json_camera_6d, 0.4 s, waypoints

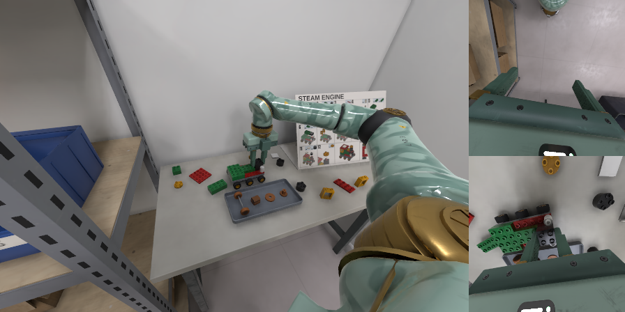R 88 22 588, 0 81 59, 94 -20 28, 30. L -402 421 -107, 1 81 59, 20 57 -79, 110. Base. Head -42 36. Camera 430, 0 -81 -59
{"right": {"position": [0.088, 0.022, 0.588], "rotation": [-0.340, -0.551, 0.762, 0.941, -0.197, 0.277], "gripper": 0.030}, "left": {"position": [-0.402, 0.421, -0.107], "rotation": [0.979, -0.127, 0.159, 0.204, 0.575, -0.793], "gripper": 0.110}, "base": [0.000, 0.000, 0.000], "head": [-0.733, 0.627]}

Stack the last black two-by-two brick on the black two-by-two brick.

{"right": {"position": [0.090, 0.022, 0.589], "rotation": [-0.340, -0.542, 0.769, 0.941, -0.201, 0.274], "gripper": 0.041}, "left": {"position": [-0.402, 0.420, -0.106], "rotation": [0.979, -0.127, 0.160, 0.204, 0.574, -0.793], "gripper": 0.110}, "base": [0.000, 0.000, 0.000], "head": [-0.733, 0.626]}
